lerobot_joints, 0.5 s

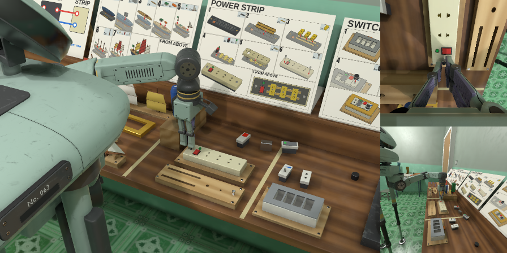R joints -50 99 79 114 77 96 27, 658 -63 72, 0 0 -100, -100 4 0, 8. Torso joints 587. Base. Camera -268 -514 795, 75 36 -55, 43 -90 -1
{"j1.pos": -49.9, "j2.pos": 99.4, "j3.pos": 78.8, "j4.pos": 114.1, "j5.pos": 76.8, "j6.pos": 96.3, "j7.pos": 26.5, "grip.pos": 6, "t1.pos": 587.0, "forward.pos": 0.0, "left.pos": 0.0, "turn_left.pos": 0.0}

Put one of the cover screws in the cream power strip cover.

{"j1.pos": -50.0, "j2.pos": 98.8, "j3.pos": 79.6, "j4.pos": 114.5, "j5.pos": 77.7, "j6.pos": 95.6, "j7.pos": 26.4, "grip.pos": 0, "t1.pos": 587.0, "forward.pos": 0.0, "left.pos": 0.1, "turn_left.pos": 0.0}
